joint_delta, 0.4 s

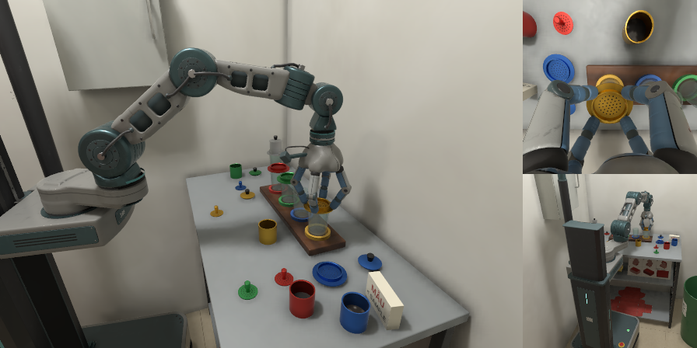R joints 23 -16 45 65 0 69 -61, 702 -123 128, 0 0 -100, 59 81 0, 57, tips 0 -38 157, 38 0 158, 0 38 158, -38 0 157. Torso joints 587. Camera 453 -749 486, 14 91 -39, 99 -17 -3

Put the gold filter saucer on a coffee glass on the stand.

R500499500500503499498504t500495500i505500499m500504499r496500500
